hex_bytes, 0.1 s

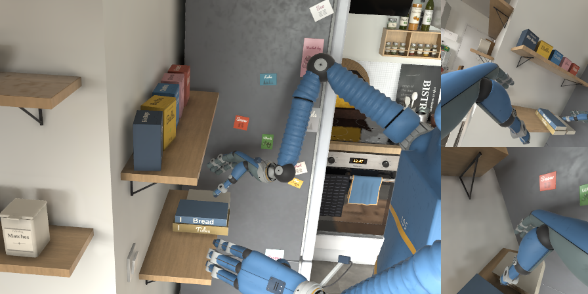R 20 871 1751, -81 59 3, -15 -26 95, 139, tips 26 -8 198, 37 157 200, 7 157 200, -23 158 194. L 112 768 1065, -21 42 88, 93 37 5, 154, tips 26 17 196, 37 -167 199, 7 -168 200, -22 -169 194. Camera 992, 2 38 92, 100 -5 0

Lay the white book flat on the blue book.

7EE7F78298008008001A180280C8008007EE8008007E880080A7E8803800800800800800800000800800800800800800800800800800800800
